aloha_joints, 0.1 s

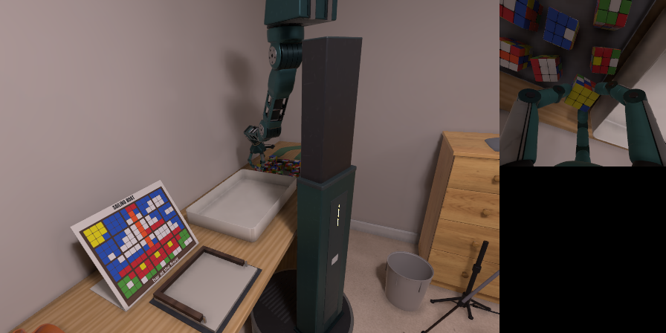R joints 20 21 61 -37 -61 -114, 485 -205 859, 0 0 -100, -28 96 0, 44, tips 0 -29 152, 27 15 152, -27 15 152. Torso joints 835. Base. Camera -584 768 1443, 71 -60 -38, -66 -75 -7
[0.341, 0.362, 1.059, -0.640, -1.059, -1.982, 0.30, 0.000, -0.029, 0.152, 0.027, 0.015, 0.152, -0.027, 0.015, 0.152, 0.835, 0.000, 0.000, 0.000]

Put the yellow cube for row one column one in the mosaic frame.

[0.337, 0.330, 1.240, -0.591, -1.194, -2.071, 0.20, 0.000, -0.017, 0.147, 0.011, 0.006, 0.146, -0.012, 0.007, 0.145, 0.835, 0.000, 0.000, 0.000]
